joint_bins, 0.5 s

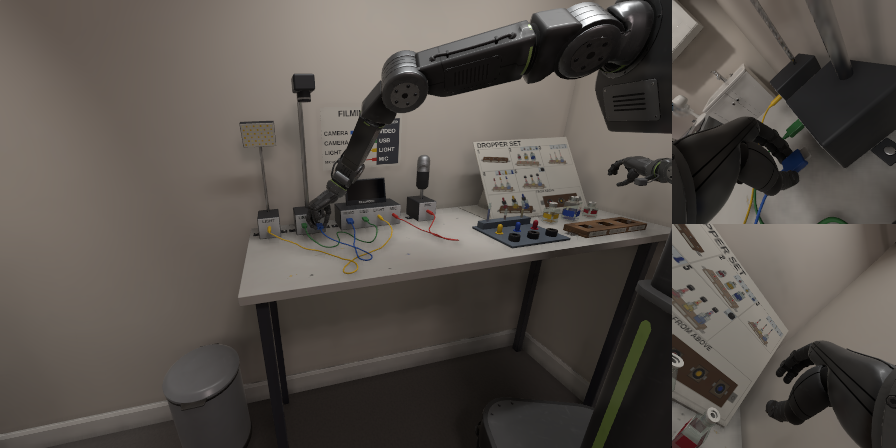R joints -23 7 0 123 0 -17 0, 462 -213 966, 72 -5 -69, 69 11 71, 30, tips 12 18 104, 20 61 105, 5 61 105, -8 33 56, -18 33 50. L joints 35 85 -86 64 60 -48 117, 253 746 866, 2 2 -100, 33 -94 -1, 15, tips 12 -25 104, 19 -53 105, 6 -53 105, -9 -36 47, -19 -35 43. Torso joints 830. Base. Camera -568 574 1164, 93 14 -33, 13 -99 -4

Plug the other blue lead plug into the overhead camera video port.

128 128 128 128 128 128 128 96 128 128 128 128 128 128 128 128 128 128 128 128 128 128 128 128 125 129 123 129 128 125 3 128 128 128 128 128 128 128 128 128 128 128 128 128 128 128 128 128 128 128
